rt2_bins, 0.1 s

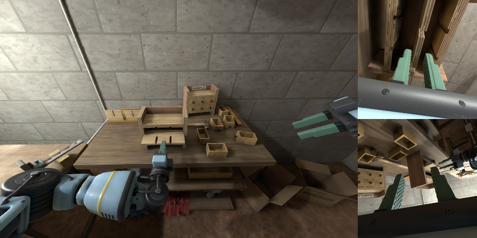R 476 -381 1097, 31 63 -71, -89 45 1, 44. L 573 59 928, 100 -2 0, 0 0 100, 22. Base. Head -1 35. Camera 201 -1 1331, 82 -2 -57, -2 -100 0

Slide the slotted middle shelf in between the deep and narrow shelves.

0 128 128 128 128 128 128 153 128 128 128 128 128 128 205 128 128 128 128 128
